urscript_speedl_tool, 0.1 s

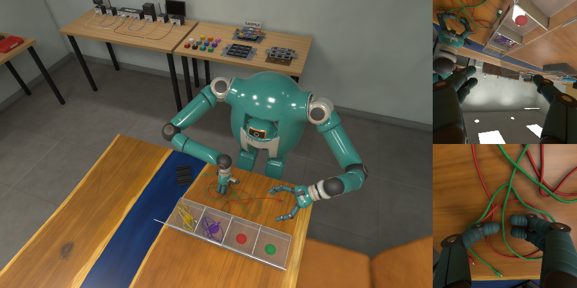R -4 1255 787, 1 100 0, -50 0 -87, 15, tips 0 -17 130, 12 15 131, -12 16 130. L 200 1004 548, -85 53 0, 9 14 -99, 98, tips 0 58 146, 12 -57 147, -12 -57 147. Base. Camera 2017, -3 75 66, 100 4 0

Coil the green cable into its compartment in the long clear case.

speedl(in_tool([-0.002, 0.000, 0.018, 0.00, 0.00, 0.00]), a=5) # right
rq_move(223) # right
set_thumb([0.000, 0.000, 0.000]) # right
set_index([0.000, 0.000, 0.000]) # right
set_middle([0.000, 0.000, 0.000]) # right
speedl(in_tool([0.000, 0.000, 0.000, 0.00, 0.00, 0.00]), a=5) # left
rq_move(58) # left
set_thumb([0.000, 0.000, 0.000]) # left
set_index([0.000, 0.000, 0.000]) # left
set_middle([0.000, 0.000, 0.000]) # left
set_base([0.000, 0.000, 0.00])
